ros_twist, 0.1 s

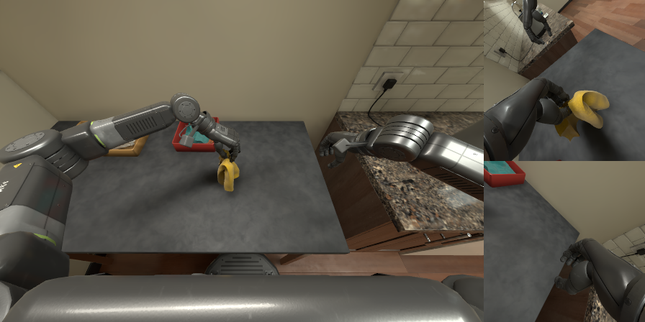R 394 -282 173, 0 0 -100, 99 14 0, 34, tips 15 22 124, 21 71 125, 4 71 125, -12 71 121, -27 74 109. L 425 47 142, -1 0 -100, 0 100 0, 0, tips 18 -40 124, 25 -55 125, 5 -53 126, -12 -50 122, -27 -51 109. Base. Head 0 53. Camera 67 -1 593, 60 0 -80, 0 -100 0

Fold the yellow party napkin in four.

right_twist: {linear: {x: 0.000, y: 0.000, z: 0.000}, angular: {x: 0.00, y: 0.00, z: 0.00}}
right_gripper: {position: 0.034}
right_thumb: {thumb_x: 0.000, thumb_y: 0.000, thumb_z: 0.000}
right_index: {index_x: 0.000, index_y: 0.000, index_z: 0.000}
right_middle: {middle_x: 0.000, middle_y: 0.000, middle_z: 0.000}
right_ring: {ring_x: 0.000, ring_y: 0.000, ring_z: 0.000}
right_little: {little_x: 0.000, little_y: 0.000, little_z: 0.000}
left_twist: {linear: {x: 0.000, y: 0.000, z: 0.000}, angular: {x: 0.00, y: 0.00, z: 0.00}}
left_gripper: {position: 0.000}
left_thumb: {thumb_x: 0.000, thumb_y: 0.000, thumb_z: 0.000}
left_index: {index_x: 0.000, index_y: 0.000, index_z: 0.000}
left_middle: {middle_x: 0.000, middle_y: 0.000, middle_z: 0.000}
left_ring: {ring_x: 0.000, ring_y: 0.000, ring_z: 0.000}
left_little: {little_x: 0.000, little_y: 0.000, little_z: 0.000}
cmd_vel: {linear: {x: 0.000, y: 0.000}, angular: {z: 0.00}}
head: {pan: 0.00, tilt: 0.00}
